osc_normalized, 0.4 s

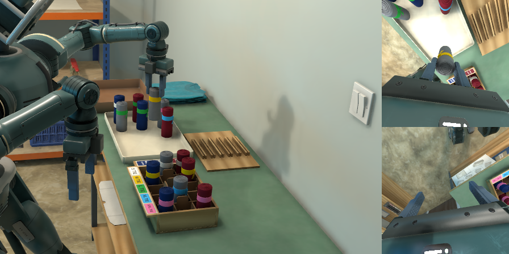R 329 -297 281, 0 0 -100, 0 100 0, 110. L 361 442 230, 1 0 -100, 92 -38 1, 40. Base. Camera 669 -1400 921, -9 91 -40, 99 12 6

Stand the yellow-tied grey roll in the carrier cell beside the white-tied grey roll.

[0.000, 0.000, 0.000, 0.000, 0.000, 0.000, -1.00, 0.210, -0.575, 0.082, -0.013, -0.002, 0.001, 0.43, 0.000, 0.000, 0.000]
